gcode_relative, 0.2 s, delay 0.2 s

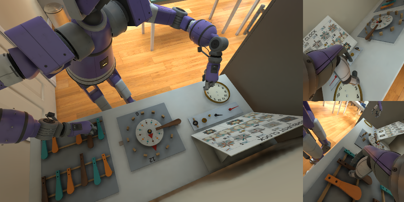R 154 -277 19, 0 -1 -100, 48 88 -1, 13, tips 15 32 124, 24 59 126, 6 60 126, -10 40 63. L 476 317 119, 0 0 -100, -59 81 0, 21, tips 17 -21 107, 17 -72 108, 6 -43 74, -10 -40 66. Base. Camera 540 -245 785, -29 38 -88, 76 65 3

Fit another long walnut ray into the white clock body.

T1 G91 G1 X31.7 Y-15.2 Z18.7 A0.0 B-0.1 C-7.4 S0.0
T1 M100 (ring) 0.0 0.0 -1.6
T2 G91 G1 X0.0 Y0.0 Z0.0 A0.0 B0.0 C0.0 S21.7
